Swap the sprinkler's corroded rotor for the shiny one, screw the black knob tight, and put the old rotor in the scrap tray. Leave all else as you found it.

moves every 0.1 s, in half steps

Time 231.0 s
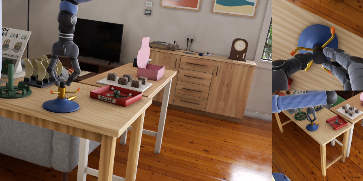C516 R434582538499600500400499504021t500478676i515521677m485521678e521456489

R500498498500592500500
R499498496500592500500
R500496498500592500500
R498498498500592500500
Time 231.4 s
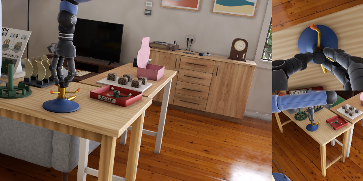C516 R434582538499600500421500562021t500478676i515521677m485521678e521455489

R498498498500592500500e498508502
R498496498500594500500t500507497i500494498m500493498
R498498498500594500500t500503499i500498499m500498499
R500498498500592500500t500501500i500501500m500501500
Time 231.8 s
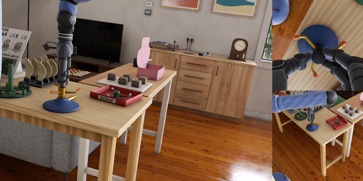C516 R433582538500600500490500599021t500477676i515520677m485521678e520456489

R500496498500568500500t500499500i500503500m500503500
R500498498500528500500t500498500i500504500m500504500
Rt500497499i500505500m500505500
Rt500495499i500505500m500505500
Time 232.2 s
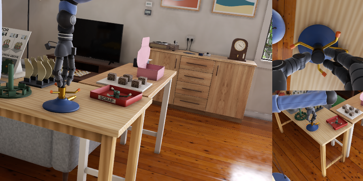C516 R433582538500600500521500598028t500474677i515524677m485525678e520456489

R499496496t500495500i500504501m500504500
Rt500497500
R499496496500476500500
R499496496500436500500
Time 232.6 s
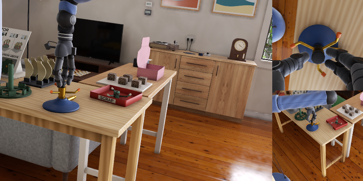C516 R433582538500600500513500599036t500469676i515528678m485528678e520456489

R501496496500412500500
R501496496500408500500e502506500
R502496498502408500500
R502496498502408500500
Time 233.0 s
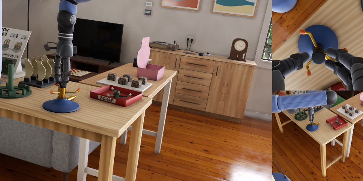C516 R433581538500600500454500589037t500469676i515528678m485529678e521456489

R502496498500408500500
R500496498500408500500
R500498500500406500500
R500498500500406500500
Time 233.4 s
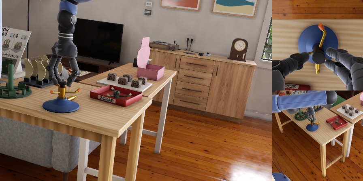C516 R433581538500600500404500528037t500469676i515528678m485529678e520455489

R500498498500408500500
R498496498502408500500e502506500
R498496498502408500500
R498496498500406500500
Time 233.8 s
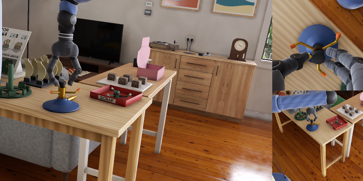C516 R433582538500600500409500458037t500469676i515528678m485529678e520456489

R500496498500408500500
R500498498502408500500
R498496498502408500500
R498496498500406500500
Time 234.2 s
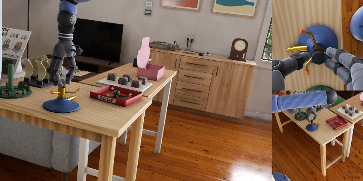C516 R433581539500600500460500409037t500469676i515528678m485529678e520455490

R498498498500408500500i500498500m500499500
R498496498500408500500t500509500i500490500m500490500e500508502
R497496496500408500500t500511500i500488500m500488500
R497496496502432502500t500511500i500488500m500488500
